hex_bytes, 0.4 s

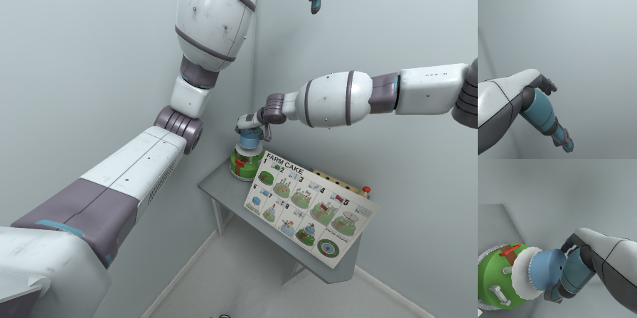R 55 475 642, 18 87 46, -92 -1 38, 64, tips 21 1 153, 22 115 154, 9 55 83. L 207 -30 590, 60 74 30, -32 57 -76, 119, tips 22 14 152, 30 -130 154, 6 -130 154. Base. Camera 690, 0 71 70, 100 0 0

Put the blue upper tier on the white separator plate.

82D7F184780A7C47F996D800800800800800800800800800800800800800800800000800800800800800800800800800800800800
